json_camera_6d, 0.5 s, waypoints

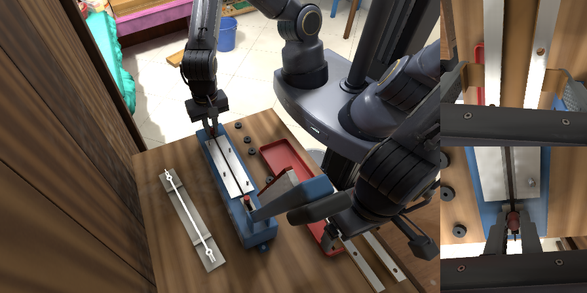R -26 -51 799, 10 64 76, -93 34 -16, 14. L 262 176 529, 10 64 76, -93 33 -15, 103. Base. Camera 666, -10 -64 -76
{"right": {"position": [-0.026, -0.051, 0.799], "rotation": [0.358, 0.693, -0.625, -0.928, 0.338, -0.158], "gripper": 0.014}, "left": {"position": [0.262, 0.176, 0.529], "rotation": [0.349, 0.694, -0.629, -0.932, 0.330, -0.154], "gripper": 0.103}, "base": [0.000, 0.000, 0.000]}

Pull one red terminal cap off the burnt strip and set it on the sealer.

{"right": {"position": [-0.027, -0.061, 0.788], "rotation": [0.358, 0.693, -0.625, -0.928, 0.338, -0.158], "gripper": 0.000}, "left": {"position": [0.262, 0.176, 0.529], "rotation": [0.349, 0.694, -0.630, -0.932, 0.329, -0.154], "gripper": 0.093}, "base": [0.000, 0.000, 0.000]}
